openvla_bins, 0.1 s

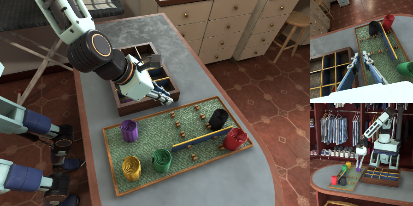R 33 -18 569, 57 30 76, 34 76 -55, 14. Base. Camera 567, 3 -60 -80

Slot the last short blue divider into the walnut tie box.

137 141 120 128 128 128 26 128 128 128
